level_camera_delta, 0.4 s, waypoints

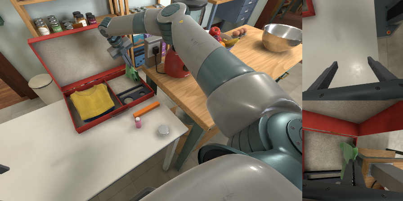R -125 504 712, 28 94 19, 78 -34 53, 3. L -449 483 68, 0 100 0, 56 0 -83, 100. Base. Camera 625, 0 76 65, 100 0 0

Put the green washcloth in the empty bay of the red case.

R441555460512500483498 L500500500 B500500500
